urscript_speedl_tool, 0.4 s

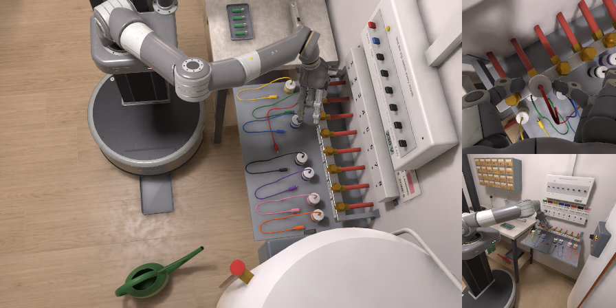R 419 1457 712, 40 89 -23, -43 -3 -90, 49, tips 0 -37 160, 30 122 159, 0 35 162, -30 122 159. Base. Camera 1597, 6 95 31, 100 -6 0

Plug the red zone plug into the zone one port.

speedl(in_tool([-0.072, 0.044, -0.101, 0.08, -0.20, -0.20]), a=5)
rq_move(201)
set_thumb([0.000, 0.010, 0.000])
set_index([0.000, 0.000, 0.000])
set_middle([0.000, -0.002, 0.000])
set_ring([0.000, 0.000, 0.000])
set_base([0.000, 0.000, 0.000])
